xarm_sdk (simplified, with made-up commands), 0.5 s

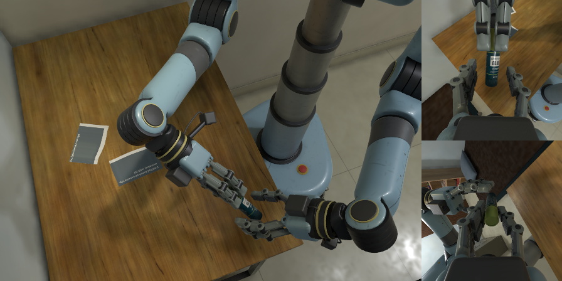R 543 -28 987, 5 79 -61, 0 -61 -79, 23. L 545 12 960, 6 -80 -60, -100 0 -9, 56. Camera 768 28 1670, -42 -19 -89, -41 91 0
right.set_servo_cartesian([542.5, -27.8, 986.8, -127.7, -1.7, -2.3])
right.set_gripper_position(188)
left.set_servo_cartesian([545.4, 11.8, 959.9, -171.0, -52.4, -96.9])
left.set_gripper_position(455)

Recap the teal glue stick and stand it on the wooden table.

right.set_servo_cartesian([490.4, -87.7, 960.9, -139.9, -2.2, -2.0])
right.set_gripper_position(3)
left.set_servo_cartesian([527.3, 89.9, 995.3, -171.1, -52.4, -97.0])
left.set_gripper_position(454)
